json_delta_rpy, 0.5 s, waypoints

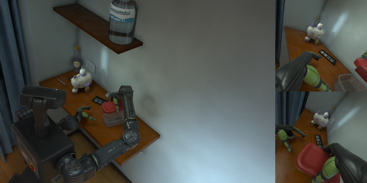R 543 87 164, -2 -4 -100, 35 93 -4, 95, tips 14 -7 124, 21 104 125, 4 101 126, -12 102 123, -28 98 106. L 447 196 63, 86 -25 -45, -29 -96 -1, 96, tips 15 13 123, 24 -106 124, 6 -106 125, -10 -40 66, -21 -39 59. Base. Camera -300 -768 1271, 61 49 -62, 71 -69 14

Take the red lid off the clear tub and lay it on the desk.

{"right": {"position": {"x": -108.6, "y": -57.7, "z": 17.6}, "rotation": {"roll": -10.8, "pitch": 0.0, "yaw": -32.6}, "grip": 0.83, "thumb": {"thumb_x": 3.0, "thumb_y": 68.0, "thumb_z": -8.0}, "index": {"index_x": -1.2, "index_y": -37.5, "index_z": 3.7}, "middle": {"middle_x": 1.1, "middle_y": -27.0, "middle_z": -2.1}, "ring": {"ring_x": 1.0, "ring_y": -11.0, "ring_z": 2.0}, "little": {"little_x": -1.0, "little_y": -2.0, "little_z": 1.0}}, "left": {"position": {"x": -0.9, "y": -0.4, "z": 0.9}, "rotation": {"roll": 0.1, "pitch": 0.0, "yaw": 0.0}, "thumb": {"thumb_x": 0.1, "thumb_y": 0.5, "thumb_z": -0.5}, "index": {"index_x": -0.1, "index_y": 0.0, "index_z": 0.1}, "middle": {"middle_x": 0.0, "middle_y": -0.7, "middle_z": -0.4}, "ring": {"ring_x": -0.3, "ring_y": -0.3, "ring_z": -0.3}, "little": {"little_x": 0.3, "little_y": 0.0, "little_z": 0.1}}}
